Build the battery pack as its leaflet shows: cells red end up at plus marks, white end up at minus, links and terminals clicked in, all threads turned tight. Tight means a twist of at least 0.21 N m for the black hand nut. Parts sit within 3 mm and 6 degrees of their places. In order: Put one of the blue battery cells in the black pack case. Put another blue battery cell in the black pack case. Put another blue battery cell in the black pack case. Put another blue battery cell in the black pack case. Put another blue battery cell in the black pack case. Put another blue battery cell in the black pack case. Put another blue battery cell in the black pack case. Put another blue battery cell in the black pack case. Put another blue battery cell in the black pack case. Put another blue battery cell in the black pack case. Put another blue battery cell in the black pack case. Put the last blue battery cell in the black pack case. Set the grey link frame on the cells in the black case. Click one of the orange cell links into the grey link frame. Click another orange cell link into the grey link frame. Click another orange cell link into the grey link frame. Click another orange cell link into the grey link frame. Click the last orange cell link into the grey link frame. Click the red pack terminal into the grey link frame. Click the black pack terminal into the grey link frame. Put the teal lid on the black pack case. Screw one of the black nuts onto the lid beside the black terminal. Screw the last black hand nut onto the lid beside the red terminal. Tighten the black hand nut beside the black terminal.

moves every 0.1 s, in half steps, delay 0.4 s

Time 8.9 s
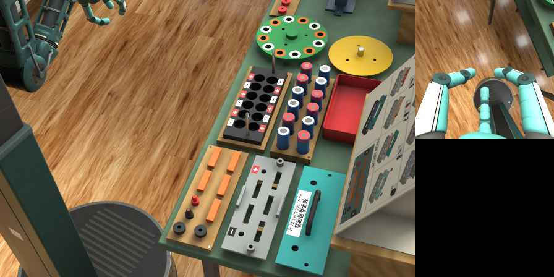C547 R411727590531591528532518407041t500471653i525514652m475514652e376702500

B507501530
B505501523
B503501517
R502498498 B502501511
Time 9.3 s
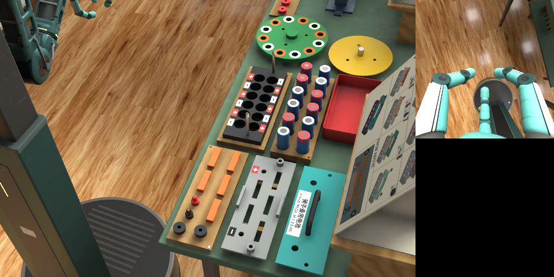C547 R400727599527591533545518413041t500471653i525514652m475514652e377702505

hold
B501501498
B503501490
B506501480
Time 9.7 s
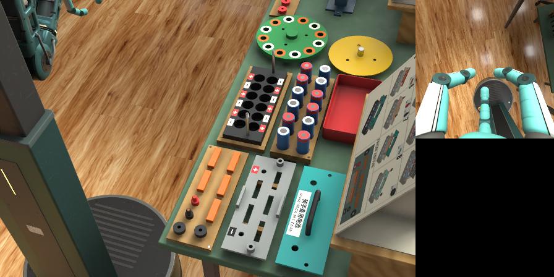C547 R393727603525591534551518416041t500471653i525514652m475514652e378702508

R500502502 B508501471
R502502502 B510501462
B513500455
B515500448
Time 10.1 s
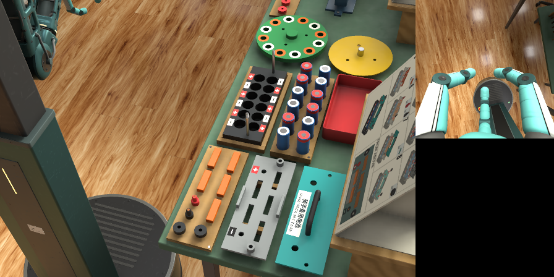C547 R395727603525591535551518416041t500471653i525514652m475514652e378702509

R502500500500502500500 B517500440
B519500433
B521499426
B522499420
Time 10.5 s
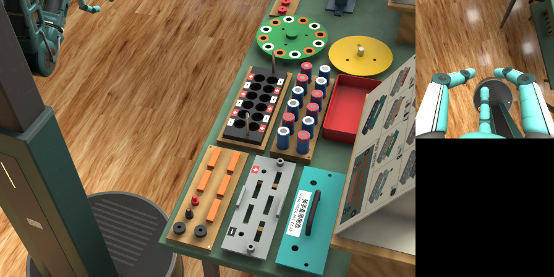C547 R405727605528591532543518412041t500471653i525514652m475514652e380702512

R502500500 B523499416
B524498413
B525498409
B526498408
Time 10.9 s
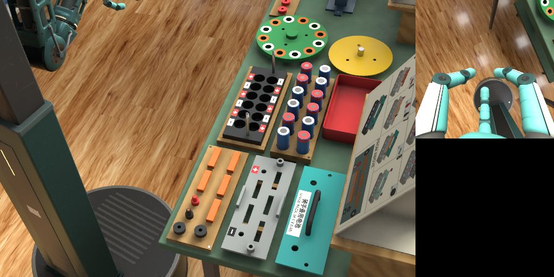C547 R426727605533591526526518405041t500471653i525514652m475514652e385702518

B526497407
B526497406
B526497409
B526497412
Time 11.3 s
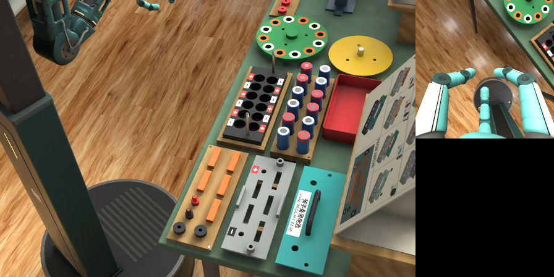C547 R453727599538591518504518402041t500471653i525514652m475514652e393702524

B525497414
B524497418
B523497423
B521497429
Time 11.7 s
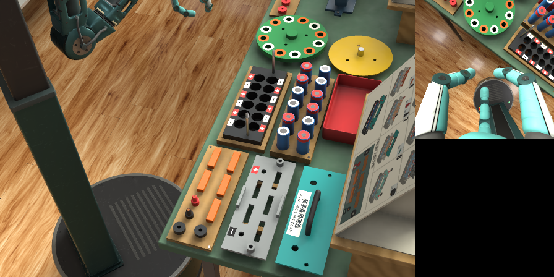C547 R480727586542591508478518404041t500471653i525514652m475514652e402702528

B519498435
B518498442
B517498448
B514498455
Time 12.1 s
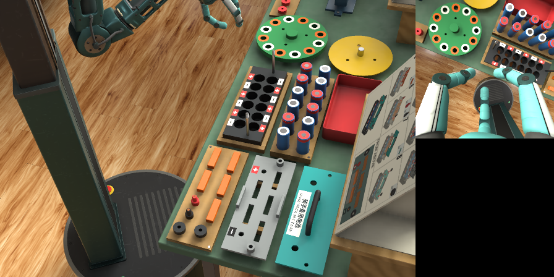C547 R501727567542591497456518412041t500471653i525514652m475514652e412702530

B512498463
R499500502 B509498470
B507499478
B505499486
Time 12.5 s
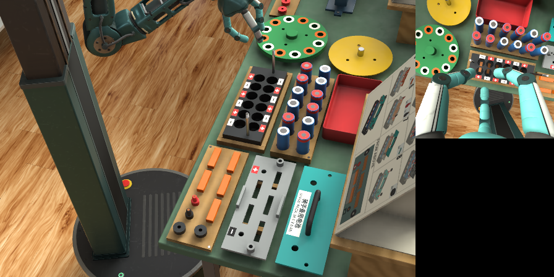C547 R514727550541591490441518421041t500471653i525514652m475514652e420702529

R497498501500498500500 B502499493
R499500502
hold
hold
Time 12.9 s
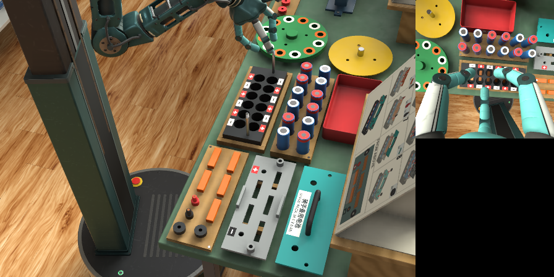C547 R520727539540591486433518428041t500471653i525514652m475514652e424702528

hold
hold
B500500497
B501500486
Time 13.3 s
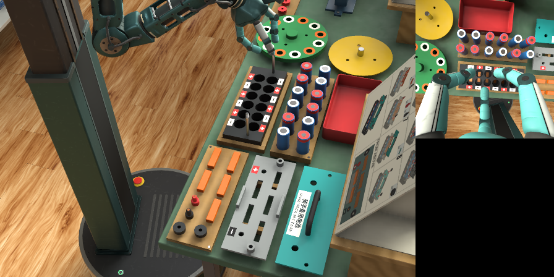C547 R520727539540591486433518428041t500471653i525514652m475514652e424702528

B502500468
R501500498 B503500454
B503500452
B503500461
